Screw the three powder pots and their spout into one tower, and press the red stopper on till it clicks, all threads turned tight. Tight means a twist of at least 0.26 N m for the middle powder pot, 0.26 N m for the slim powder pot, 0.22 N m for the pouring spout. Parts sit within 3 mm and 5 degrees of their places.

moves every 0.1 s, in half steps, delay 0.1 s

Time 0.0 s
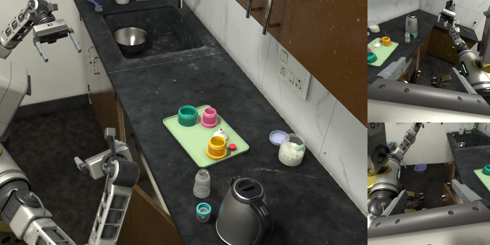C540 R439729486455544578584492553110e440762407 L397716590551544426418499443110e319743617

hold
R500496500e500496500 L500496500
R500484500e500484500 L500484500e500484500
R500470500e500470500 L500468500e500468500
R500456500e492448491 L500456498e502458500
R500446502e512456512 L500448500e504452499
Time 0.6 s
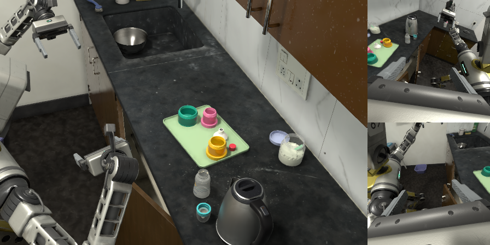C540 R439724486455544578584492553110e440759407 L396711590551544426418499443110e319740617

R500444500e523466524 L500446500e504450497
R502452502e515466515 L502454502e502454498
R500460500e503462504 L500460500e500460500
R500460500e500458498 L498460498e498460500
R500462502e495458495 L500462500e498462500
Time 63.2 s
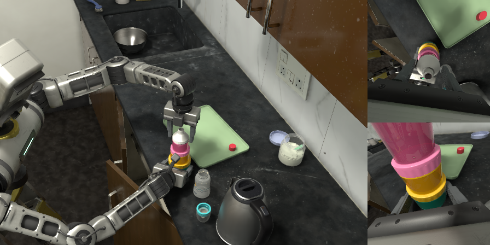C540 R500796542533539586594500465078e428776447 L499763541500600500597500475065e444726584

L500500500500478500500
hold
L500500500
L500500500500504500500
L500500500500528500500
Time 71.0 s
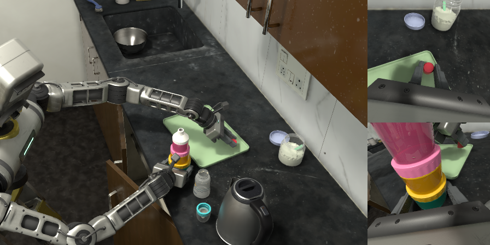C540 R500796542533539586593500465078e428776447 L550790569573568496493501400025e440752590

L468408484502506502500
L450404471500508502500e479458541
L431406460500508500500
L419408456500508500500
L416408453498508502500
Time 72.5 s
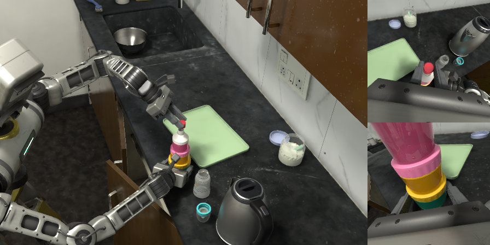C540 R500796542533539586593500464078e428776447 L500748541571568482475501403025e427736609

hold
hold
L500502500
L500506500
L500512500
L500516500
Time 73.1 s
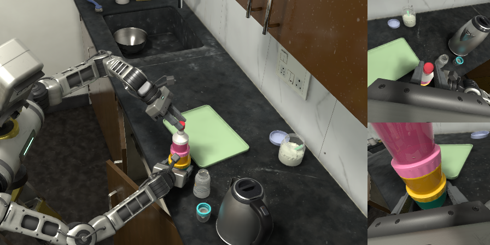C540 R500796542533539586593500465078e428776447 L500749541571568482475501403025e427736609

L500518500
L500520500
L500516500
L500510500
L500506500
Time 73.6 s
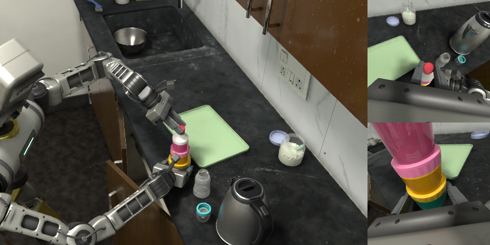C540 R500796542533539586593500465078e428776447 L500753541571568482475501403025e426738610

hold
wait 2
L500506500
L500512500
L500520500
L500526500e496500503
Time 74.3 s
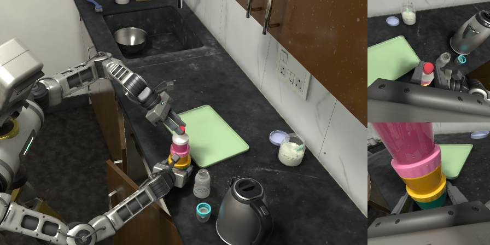C540 R500796542533539586593500464078e428776447 L500754541572567482475501403025e426738610

L500528500
L500530500
hold
hold
L500520500
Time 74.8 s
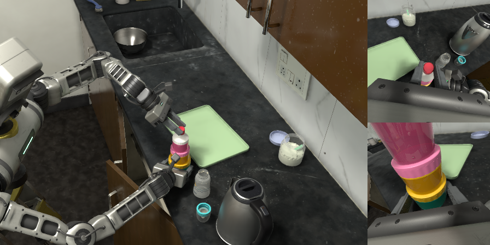C540 R500796542533539586593500464078e428775447 L500754541573565481475501403025e425738611

L500512500
L500504500
L500500500
L500498500
L500498500500500502522
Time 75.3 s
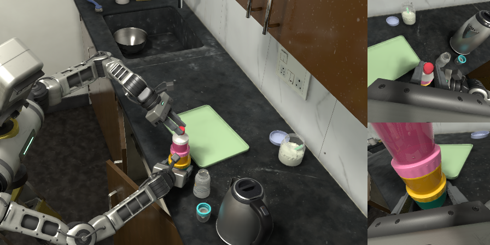C540 R500796542533539586594500465078e428776447 L500754541571568482475501403025e426738610

hold
hold
hold
hold
hold
R500500500500500500522 L500498500
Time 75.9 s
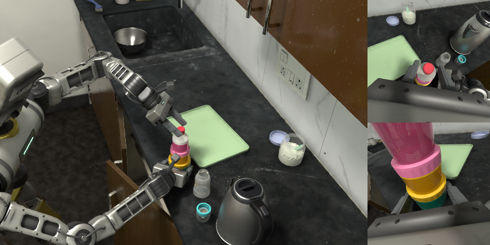C540 R500796542533539586594500465078e428776447 L500754541571568482475501403047e426737610

L500490500
L498480500
L488464502
R498500498 L475452507
R496496491 L456458512
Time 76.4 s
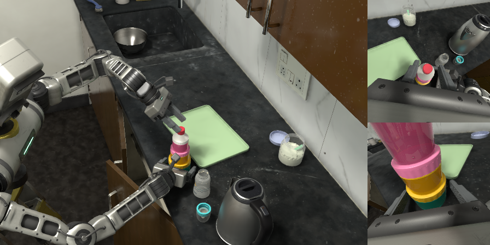C540 R500796542533539586594500465100e428775447 L499748541571568482475500403047e426736610

R492490477 L444472515
R484478460 L452486513
R478468447 L467496508
R476462439 L482502503
R477458441e490504437
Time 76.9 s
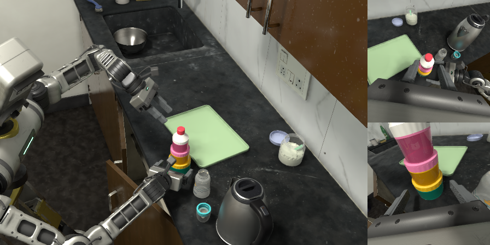C540 R496790533533539586593500464100e427776437 L487742544571568482475501403047e421733614

R484464456e492502455
R489478472
R495488487
hold
hold
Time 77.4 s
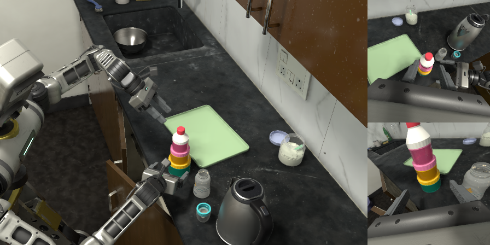C540 R493784524533539586593500465100e425776426 L487743544571568482475501403047e420734614

hold
hold
hold
hold
hold
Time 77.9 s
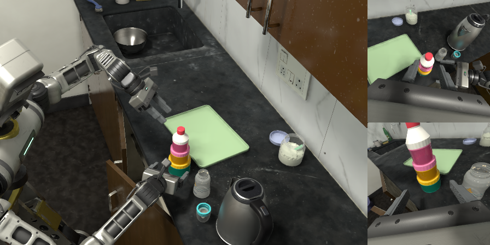C540 R493784524533539586594500465100e425776426 L487743544571568482475501403047e420734614

hold
hold
hold
hold
hold
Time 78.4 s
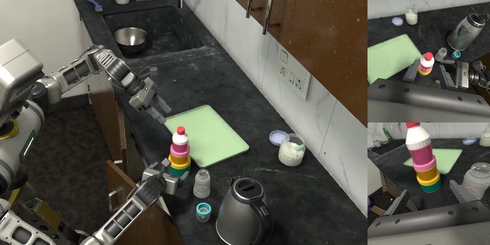C540 R493784524533539586594500465100e425776426 L487743544571568482475501403047e420734614

done
